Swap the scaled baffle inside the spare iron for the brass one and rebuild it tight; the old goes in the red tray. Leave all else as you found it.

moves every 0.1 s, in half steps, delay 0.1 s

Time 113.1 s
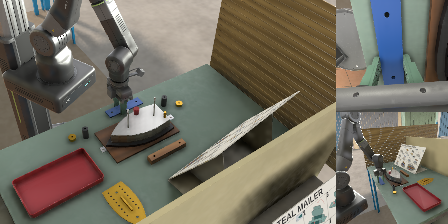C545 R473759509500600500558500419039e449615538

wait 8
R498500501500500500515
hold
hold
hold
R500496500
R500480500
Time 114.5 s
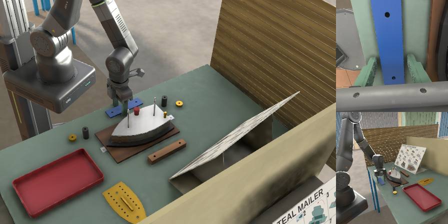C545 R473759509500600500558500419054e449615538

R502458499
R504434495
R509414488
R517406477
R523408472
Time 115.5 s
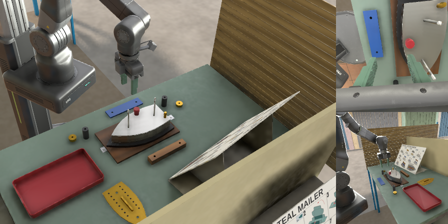C545 R485718496500600500558500419054e427607545

R536512458
R522548474
R507568492
R498576501
R498576501
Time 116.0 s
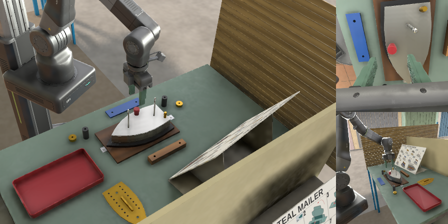C545 R490730490499600500558501419054e439611538

R498568501
R499558503
R499540503
R498524501
R496510502
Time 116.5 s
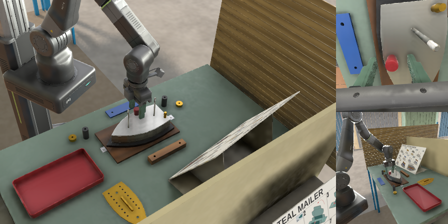C545 R490744490500600500558500419054e447615533

hold
R498498501
hold
R498498501499500498460
R498498501499500498460
R498498501500500500460
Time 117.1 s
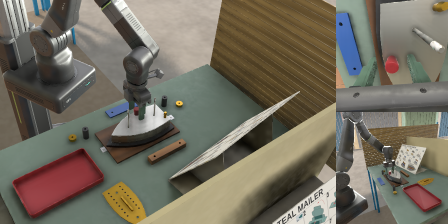C545 R490744490500600500558500419054e447615533

R500500500500500500460
R500500500500500500470
hold
R499496503
R499478503
R498456501
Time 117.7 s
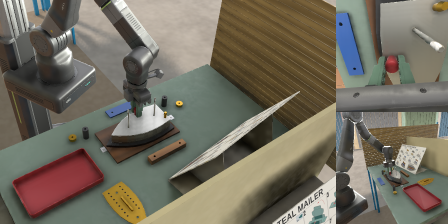C545 R490743490500600500558500419021e446615534

R498440501
R498436501
R498432501
R498432501
R500432500
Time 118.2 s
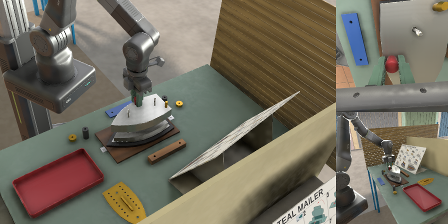C545 R490727490500600500558500419021e436610539

R498434501
R498434501
R501434506
R518442529
R538454557
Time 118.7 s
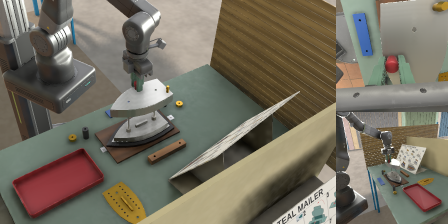C545 R490710491500600500558500419021e428607545

R551472577
R556488588
R558498591
R558500591
R558500591
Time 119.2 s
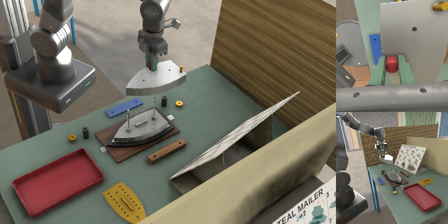C545 R505705513500600500558500419021e430607551

R560502590
R559512589
R555526586
R553544581
R546560573
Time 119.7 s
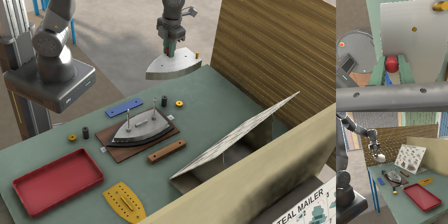C545 R520709537500600500558500419021e441610557

R540574562
R535584552
R527592542
R520594533
R509586518
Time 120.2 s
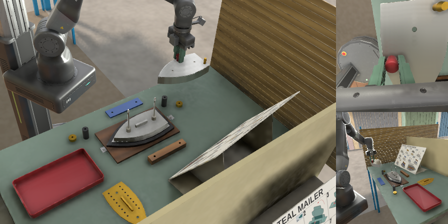C545 R530731552500600500558500419021e458618563

R500572504
R496556497
R496542497
R496530497
R497520499
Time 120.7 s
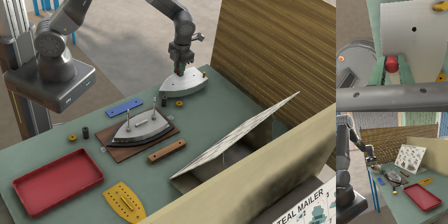C545 R531748554500600500558500419021e467624564

R497510499
hold
hold
R497498499
hold
hold
hold
R497498499500500500515
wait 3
